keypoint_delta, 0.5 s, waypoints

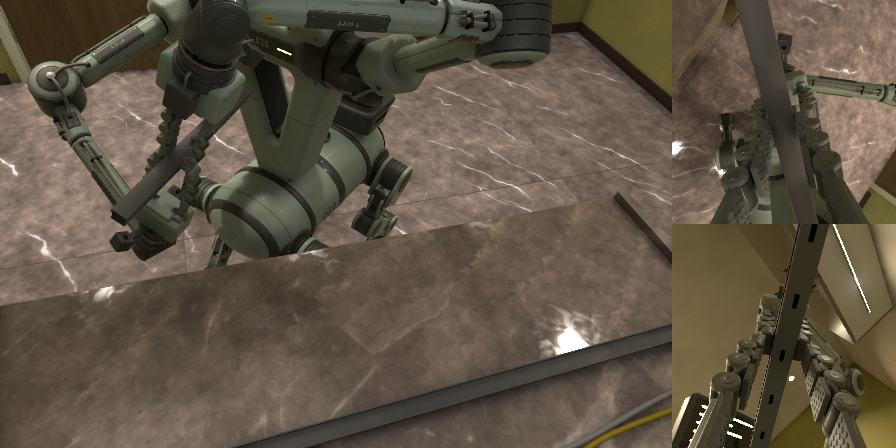R -204 482 520, 37 -91 -17, 83 41 -37, 38. L -189 443 513, -37 91 16, -83 -41 37, 22. Camera 578, 4 75 66, 100 -5 0

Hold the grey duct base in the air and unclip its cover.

R500500500532516486468484514 L500500500509504496492496504
